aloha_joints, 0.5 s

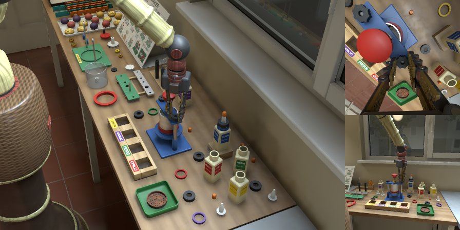R joints 11 31 29 74 0 46 98, 679 -124 1035, 0 0 -100, 95 -32 0, 25. Torso joints 378. Base. Camera 515 -1274 2001, 10 76 -64, 99 -12 1
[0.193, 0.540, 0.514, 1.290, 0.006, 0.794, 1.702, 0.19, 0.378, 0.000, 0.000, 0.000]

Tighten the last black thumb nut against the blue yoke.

[0.192, 0.539, 0.514, 1.290, 0.006, 0.795, 1.782, 0.30, 0.378, 0.000, 0.000, 0.000]
